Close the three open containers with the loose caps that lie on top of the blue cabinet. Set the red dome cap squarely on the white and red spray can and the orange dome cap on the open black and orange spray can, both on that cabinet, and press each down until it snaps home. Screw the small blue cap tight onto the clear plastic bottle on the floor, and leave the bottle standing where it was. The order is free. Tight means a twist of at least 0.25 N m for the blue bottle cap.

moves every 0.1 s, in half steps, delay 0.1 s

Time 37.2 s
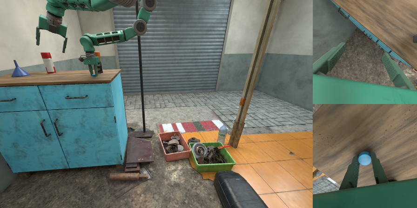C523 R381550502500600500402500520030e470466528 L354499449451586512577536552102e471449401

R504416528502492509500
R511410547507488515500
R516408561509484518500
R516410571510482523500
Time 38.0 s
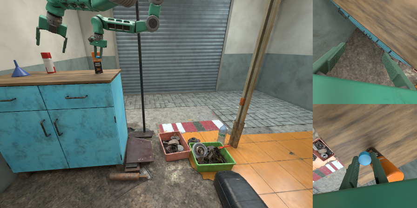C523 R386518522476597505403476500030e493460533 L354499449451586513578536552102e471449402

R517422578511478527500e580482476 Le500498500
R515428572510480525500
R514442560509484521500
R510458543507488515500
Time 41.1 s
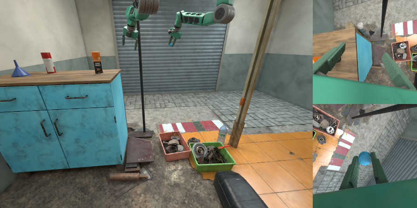C523 R539499596473589538425456550030e610453496 L446499559475586544591536480102e492449442

B481465447
B484470455
B488476464
B491482473
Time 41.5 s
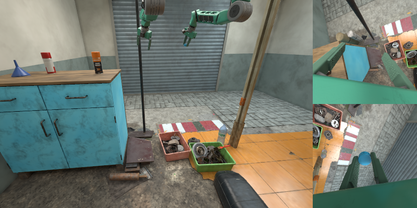C523 R570499592480589542434456561030e625453481 L473499570483586547587536465102e500449447

B494489483
B497495492
B501498495
B504498491
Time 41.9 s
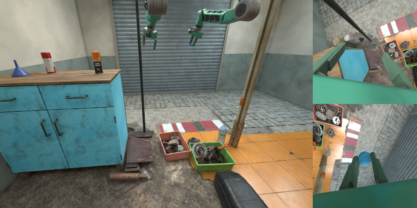C523 R582499589482589543438456565030e629453475 L483499573485586548584536460102e503449449

B507497484
B510495476
B513493468
B516491461
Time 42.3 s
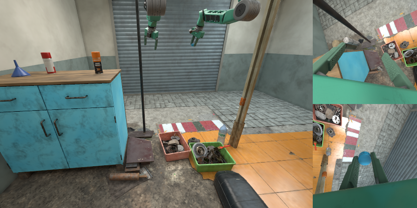C523 R586499591484589544441456567030e629453475 L487499579488586549583536457102e501449454

B518489454
B520488449
B523486443
B525485437
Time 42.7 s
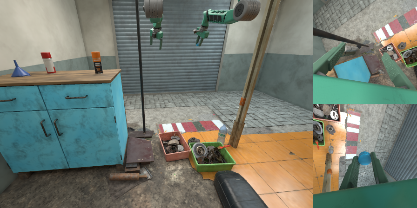C523 R600499594490589545450456574030e628453474 L500499595494586550576536447102e499449469

B527484432
B528483427
B530481424
B531480421
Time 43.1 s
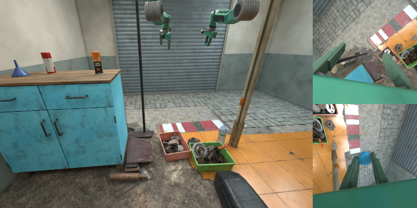C523 R622499596499589546465456583030e626453472 L525499616504586550564536433102e498449493

B532480418
B532480415
B533479415
B534478413
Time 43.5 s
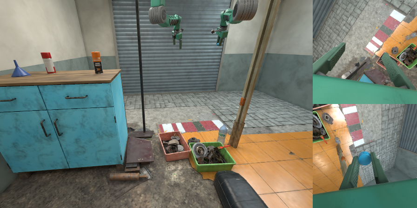C523 R649499592510588546486456589030e624453471 L559499635516586548547536419102e504449521

R503500500 B534478413
B533479414
B533480416
B532480418
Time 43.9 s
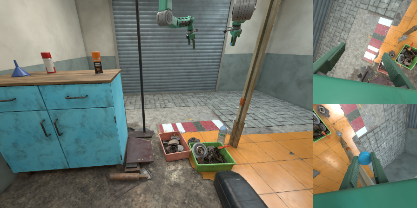C523 R676499580521589542509456589030e621453470 L600499645527586542524536410102e518449549

B532480418
B530481422
B529482425
B527483430
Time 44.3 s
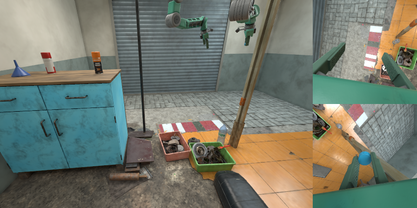C523 R698499564530589535530456585030e618453470 L639499645536586535502536407102e537449571

B526484434
B524486439
B522488446
B519489451
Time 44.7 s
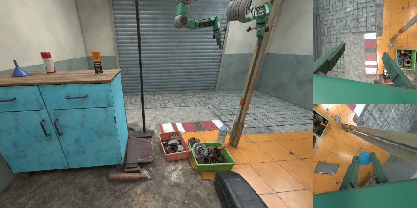C523 R713499547537588529546456577030e616453470 L671499638543586527484536408102e556449585

B517490458
B514492464
B511494472
B508495479
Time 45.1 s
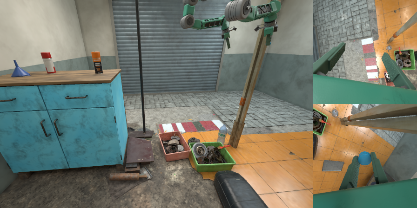C523 R720499534540589524555456571030e614453471 L691499630546586521473536411102e570449593

B506497486
hold
hold
hold
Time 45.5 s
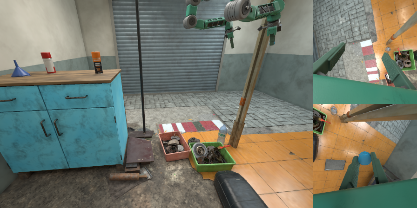C523 R722499530541589522558456568030e614453471 L697499626547586519469536412102e575449595

hold
hold
hold
R500504500 L500504500
R500512500e500512500 L500512500e500512500
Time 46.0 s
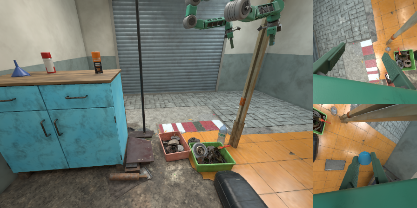C523 R722499530541589522558456568030e614453471 L697499627547586519469536412102e575449595

R500520500e500522500 L500520500e500522500
R500528500e500530500 L500528500e500530500
R500532500e500534500 L500532500e500534500
R500540500e500540500 L500540500e500540500
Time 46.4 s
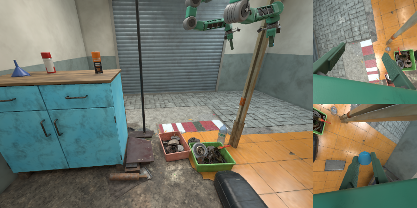C523 R722502530541589522558456568030e614456471 L697502627547586519469536412102e575452595

R500546500e500544500 L500548500e500544500
R500552500e500546500 L500552500e500546500
R500556500e499546498 L500556500e500548500
R500556500e499548498 L500554500e500548500
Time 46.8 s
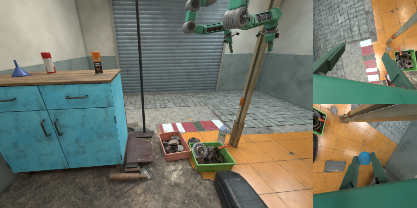C523 R722511530541589522558456568030e614464471 L697511627547586519469536412102e575460595

R500548500e500548500 L500548500e500548500
R500546500e500548500 L500548500e500548500
R500548500e500548500 L500548500e500548500
R500548500e500548500 L500548500e500548500
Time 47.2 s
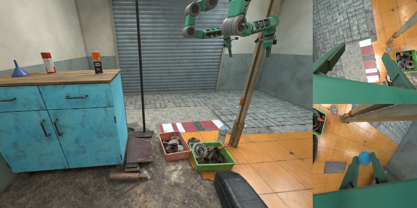C523 R722521530541589522558456568030e614473471 L697521627547586519469536412102e575469595

R500548500e500548500 L500548500e500548500
R500546500e500548500 L500546500e500548500
R500546500e500548500 L500546500e500548500
R500548500e500548500 L500548500e500548500
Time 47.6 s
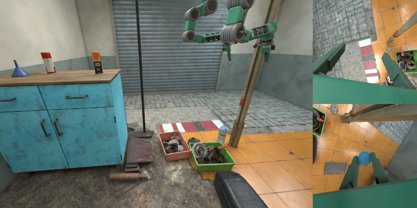C523 R722530530541589522558456568030e613482471 L697530626547586519469536412102e575478595

R500548500e500548500 L500550500e500548500
R500546500e500548500 L500546500e500546500
R500544500e500546500 L500544500e500546500
R500548500e500546500 L500548500e500548500
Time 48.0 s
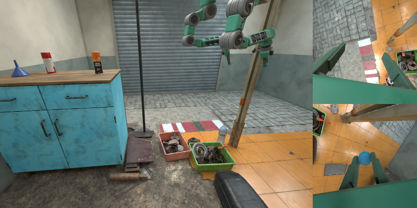C523 R722539530541589522558456568030e613492471 L697539627547586519469536412102e575487595

R500548500e500546500 L500548500e500548500
R500546500e500546500 L500546500e500546500
R500544500e500546500 L500544500e500544500
R500546500e500546500 L500544500e500544500
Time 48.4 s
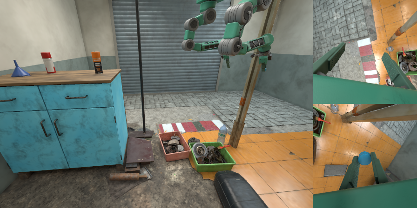C523 R722548530541589522558456568030e614500471 L697548627547586519469536412102e575496595

R500546500e500546500 L500546500e500546500
R500546500e500546500 L500546500e500546500
R500544500e500546500 L500544500e500546500
R500544500e500546500 L500544500e500546500
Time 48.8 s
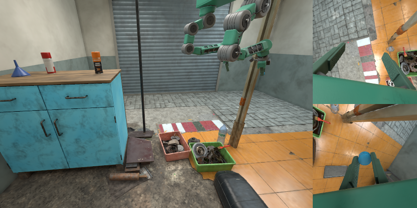C523 R722557530541589522558456568030e614509471 L697557627547586519469536412102e575505595

R500546500e500546500 L500546500e500546500
R500546500e500546500 L500546500e500546500
R500548500e500546500 L500548500e500546500
R500544500e500546500 L500544500e500546500
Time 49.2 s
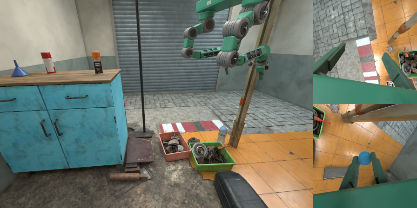C523 R722566530541589522558456568030e614518471 L697566627547586519469536412102e575514595

R500546500e500546500 L500546500e500546500
R500544500e500546500 L500544500e500546500
R500546500e500546500 L500546500e500546500
R500544500e500546500 L500544500e500546500
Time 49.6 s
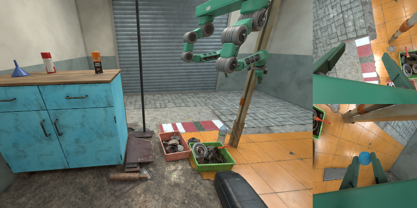C523 R722574530541589522558456568030e614527471 L697574627547586519469536412102e575523595

R500546500e500546500 L500546500e500546500
R500546500e500546500 L500546500e500546500
R500546500e500544500 L500546500e500544500
R500546500e500544500 L500546500e500544500
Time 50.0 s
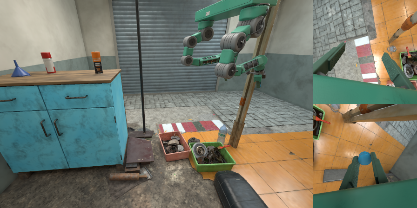C523 R722583530541589522558456568030e614536471 L697583627547586519469536412102e575531595

R500544500e500544500 L500544500e500544500
R500542500e500544500 L500542500e500544500
R500540500e500544500 L500540500e500544500
R500538500e500544500 L500538500e500544500
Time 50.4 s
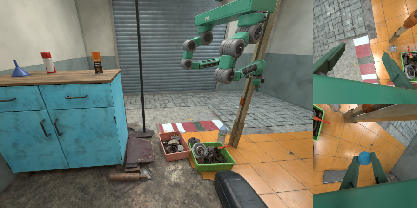C523 R722592530541589522558456568030e614544471 L697592627547586519469536412102e575540595

R500530500e500542500 L500530500e500540500
R500524500e500532500 L500524500e500530500
R500516500e500520500 L500516500e500520500
R500510500
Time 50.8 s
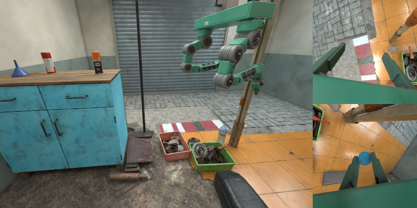C523 R722598530541589522558456568030e614552471 L697598627547586519469536412102e575547595

L500504500
hold
hold
hold
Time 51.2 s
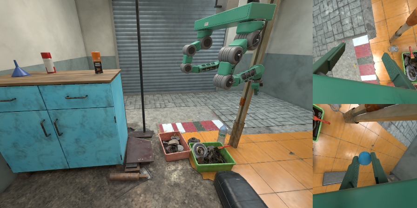C523 R722599530541589522558456568030e614553471 L697599627547586519469536412102e575548595

R500502500 L500502500
R500510500e500508500 L500510500e500510500
R500522500e500522500 L500522500e500522500
R499536498e500534500 L500536500e500534500
R500548500e499540498 L500548500e500540500
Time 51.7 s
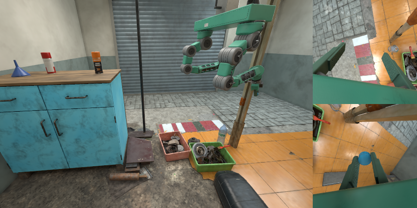C523 R722602530541589522558456568030e614554471 L697602627547586519469536412102e575550595

R500550500e499542498 L500550500e500542500
R500548500e500542500 L500548500e500542500
R500540500e500542500 L500540500e500540500
R500542500e500542500 L500542500e500542500
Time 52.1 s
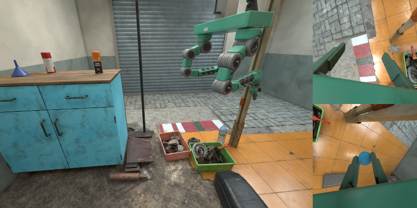C523 R722611530541589522558456568030e614562471 L697611627547586519469536412102e575558595

R500544500e500542500 L500546500e500544500
R500542500e500542500 L500544500e500542500
R500540500e500542500 L500540500e500540500
R500540500e500542500 L500538500e500542500
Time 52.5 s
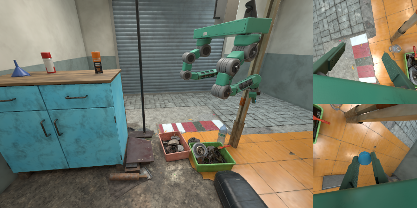C523 R722619530541589522558456568030e613570471 L697619627547586519469536412102e575566595

R500540500e500542500 L500540500e500542500
R500542500e500542500 L500542500e500542500
R500542500e500542500 L500544500e500542500
R500542500e500542500 L500542500e500542500
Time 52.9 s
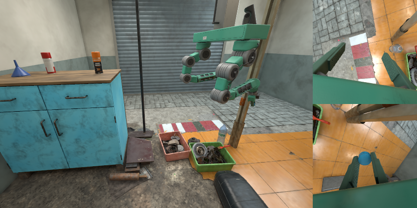C523 R722627530541589522558456568030e613578471 L697627627547586519469536412102e575574595

R500540500e500542500 L500540500e500542500
R500542500e500542500 L500542500e500542500
R500536500e500540500 L500536500e500540500
R500526500e501538502 L500526500e500538500
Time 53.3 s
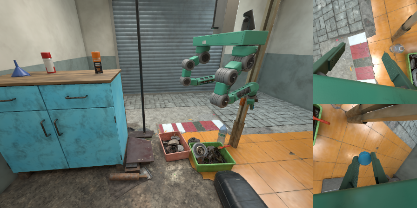C523 R722635530541589522558456568030e613586471 L697635627547586519469536412102e575582595

L500512500
hold
hold
R500504500
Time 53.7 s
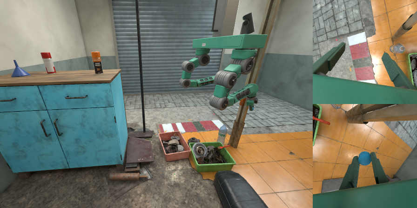C523 R722637530541589522558456568030e614591471 L697637627547586519469536412102e575587595

hold
hold
L499504498501502502500
R500500500 L496510495504506502500
L491520489508512507500e493508510
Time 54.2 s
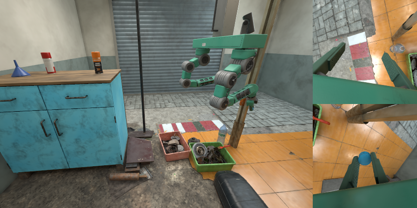C523 R722637530541589522558456568030e614591471 L697637626546586519468536412102e575587595

Re500498500 L485532481513518510500e492514519
R496506505498498501500e500494500 L480546475519526515500e488520530
R493512513497494502500 L477558467526534518500
R483530531494486505500 L471576459533544523500
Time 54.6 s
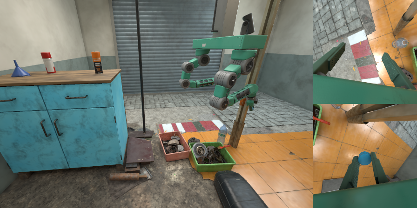C523 R722637530541589522558456569030e614591471 L694642623544588521457541420102e573589598

R474548548490478507500 L466580456535550523500
R464566565486472511500 L465584454540554522500
R459574572484468512500 L466582456540556520500
R457580576484466515500 L470580455541558517500
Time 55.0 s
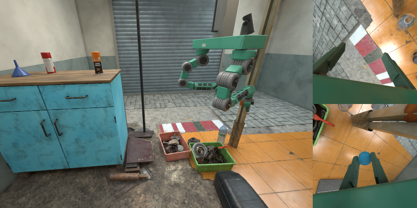C523 R718645538534592521551464578030e620593469 L688657615538588529429548448102e571589609

R459582575484466515500 L473578455539558515500
R459586575484464515500 L473578452540560512500
R459588572485466514500 L476576453539560511500
R458588570485468514500 L479574456539560508500
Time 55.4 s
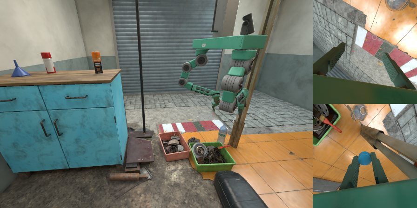C523 R710661553521597516534478591030e633598473 L682673606543582537413548494102e575591624

R460590569485468514500 L482574453539560508500
R463590566485468514500 L485574454538560506500
R463592564487468513500 L489572453536560505500
R465588560489470511500 L492572453535562503500
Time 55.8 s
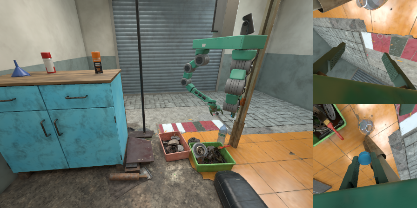C523 R702679566509599509515490598030e644603483 L679687598555574539417539540102e587594633

R467584556489472511500 L493570452536562500500
R474566545490480507500 L495570451534562499500
R482546532494486505500 L499568450534562499500
R491524517497492502500 L501564452532560498500
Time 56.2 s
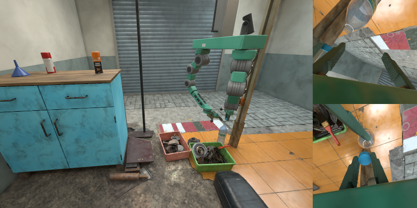C523 R696694577501600501498499600030e652605496 L677700589569565531442525578102e598599634

L499560453529556498500
L500550460523548497500
L501542469520538497500
R500500500 L501530479514528499500
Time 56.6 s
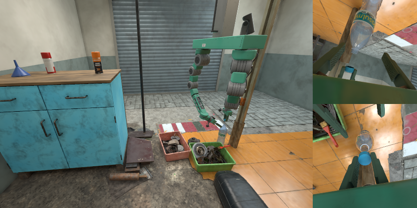C523 R695698579500600500494500600030e653605499 L678712580579559516475507597102e605604630

L500520487510518500500
L500510493504510499500
hold
Re499518498 Le496506508
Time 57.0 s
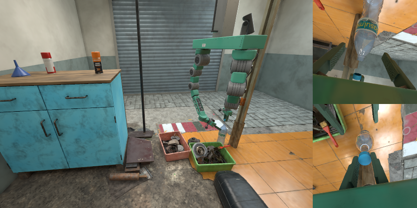C523 R695698579500600500494500600030e653605499 L678716577582557509489500599102e607605627

Re499518498
hold
hold
R500508500500496500500 L510508500
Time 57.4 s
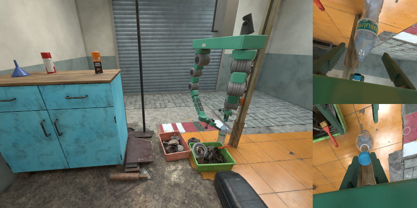C523 R695698579500600500494500600030e653606499 L678716577582557508490500599102e607606628

R502518499501492502500 L521520501
R502528499501490502500 L541540504
R503532498500490500500 L554554504
R503532498500492500500 L564560504500500503500
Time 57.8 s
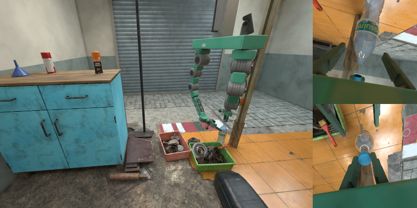C523 R695700579500600500490500600030e654606500 L681720578582557508490500599102e606608623

R503528500 L564558504
R502528499 L555550506
R501522502500500500500 L542538505500500500492
R500514500 L531524504
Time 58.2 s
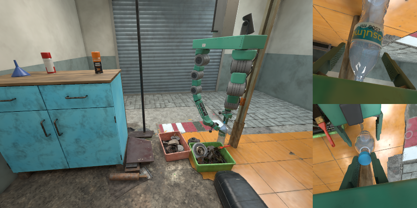C523 R695706579500600500487500599030e655606502 L693731578581558508490500599102e611611607

L522518503
hold
L504504502
hold
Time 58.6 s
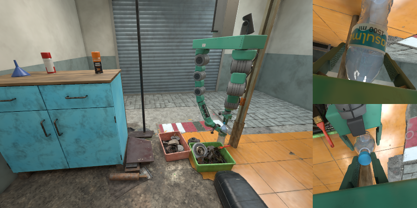C523 R695708579500600500486500599030e655606502 L698735579581558508490500599100e618612600

R498500501 L500500500500500500480
L500500500
hold
hold
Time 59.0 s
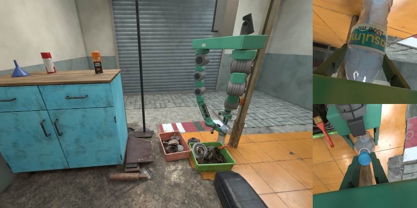C523 R695708579500600500487500599030e655606502 L698735579581558508490500599085e618612600

hold
hold
hold
hold
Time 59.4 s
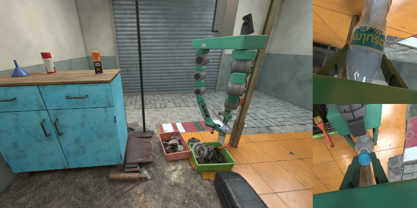C523 R695708579500600500486500599030e655606502 L698735579581558508490500599078e618612600

R499504498 L500500500500500500495
R498508497
R498512497
R499514498
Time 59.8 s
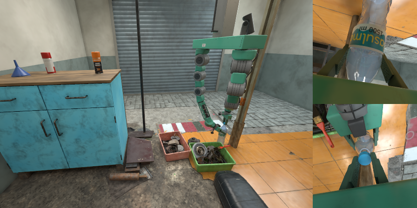C523 R695709578500600500486500599030e655606502 L698735579581558508490500599077e618612600

R502514499
R502512499
hold
hold
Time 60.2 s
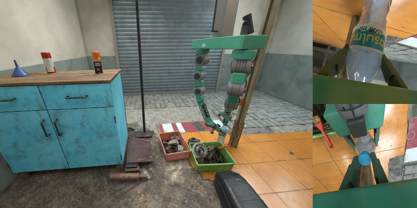C523 R695711578500600500486500599030e655607503 L698735579581558508490500599077e618612600

hold
R497504500
R499510498
R498512497
R499510496500506500500
